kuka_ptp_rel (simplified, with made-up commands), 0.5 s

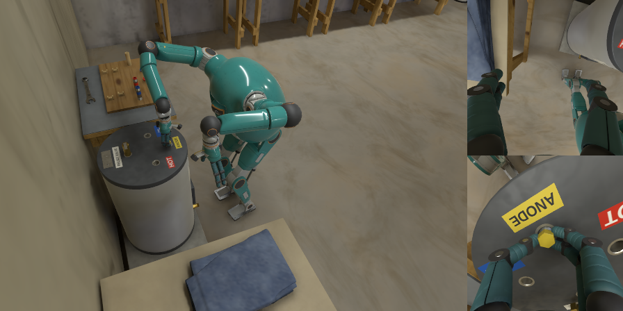R joints 137 42 -111 108 105 -58 32, 440 -20 817, 1 0 -100, 59 81 1, 14, tips 0 -16 144, 12 18 146, -12 14 145. L joints 29 126 5 99 -55 90 -71, 424 428 1029, 0 0 -100, 0 -100 0, 126, tips 0 75 145, 12 -74 147, -12 -74 147. Torso joints 378. Base. Camera 813 1166 2001, -38 -57 -73, -85 52 3

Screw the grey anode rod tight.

R: PTP_REL {A1 5.15, A2 -2.72, A3 -6.51, A4 -0.55, A5 5.30, A6 5.51, A7 60.22}
R: GRIP(0.0)
L: PTP_REL {A1 -0.11, A2 0.04, A3 0.06, A4 -0.04, A5 0.03, A6 -0.03, A7 -0.03}
